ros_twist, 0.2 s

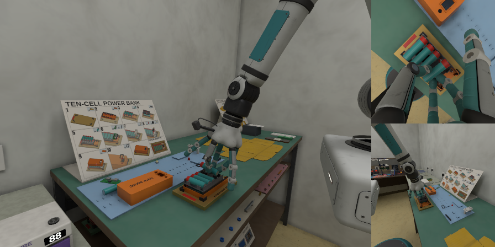R 438 17 75, 27 10 -96, -23 -96 -16, 15, tips 0 -17 147, 95 -31 143, 8 11 146, -9 13 147, -89 -29 145. Base. Camera 221 526 305, 53 -83 -16, -84 -54 3

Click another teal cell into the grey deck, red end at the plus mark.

twist: {linear: {x: 0.004, y: 0.001, z: -0.024}, angular: {x: -0.06, y: -0.03, z: 0.15}}
gripper: {position: 0.001}
thumb: {thumb_x: 0.000, thumb_y: 0.000, thumb_z: 0.000}
index: {index_x: 0.000, index_y: 0.000, index_z: 0.000}
middle: {middle_x: 0.000, middle_y: 0.000, middle_z: 0.000}
ring: {ring_x: 0.000, ring_y: 0.000, ring_z: 0.000}
little: {little_x: 0.000, little_y: 0.000, little_z: 0.000}
cmd_vel: {linear: {x: 0.000, y: 0.000}, angular: {z: 0.00}}
